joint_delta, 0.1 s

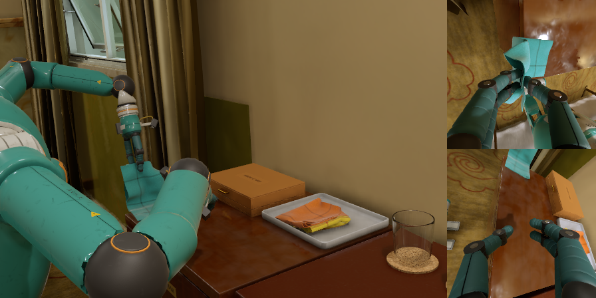R joints 24 80 -9 137 88 -42 37, 399 -159 111, 34 71 -61, 87 1 50, 27, tips 0 -23 146, 12 21 147, -12 22 146. L joints 100 92 -83 109 -63 68 -62, 453 278 111, -3 -34 -94, -8 -93 34, 0, tips 0 9 147, 12 -8 149, -12 -7 148. Torso joints 420. Base. Camera -33 -1063 520, 48 84 -26, 86 -51 -7

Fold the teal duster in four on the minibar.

R500500500500500500500501t500500500i500500500m500500500 L543472467531439507579500t500483492i500516493m500512494 B500500500
